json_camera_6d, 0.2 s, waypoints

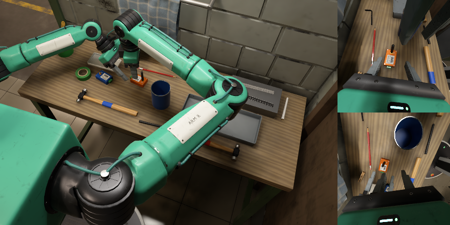R -122 -156 1024, 0 54 84, -3 84 -54, 44. L -154 -164 1107, 60 66 47, -46 75 -47, 66. Base. Camera 911, 1 -53 -85
{"right": {"position": [-0.122, -0.156, 1.024], "rotation": [1.000, 0.022, -0.015, -0.026, 0.843, -0.538], "gripper": 0.044}, "left": {"position": [-0.154, -0.164, 1.107], "rotation": [0.661, -0.070, -0.747, -0.457, 0.752, -0.475], "gripper": 0.066}, "base": [0.000, 0.000, 0.000]}

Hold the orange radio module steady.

{"right": {"position": [-0.123, -0.156, 1.024], "rotation": [0.994, 0.096, -0.061, -0.113, 0.837, -0.536], "gripper": 0.044}, "left": {"position": [-0.152, -0.161, 1.116], "rotation": [0.659, -0.066, -0.750, -0.464, 0.748, -0.474], "gripper": 0.061}, "base": [0.000, 0.000, 0.001]}
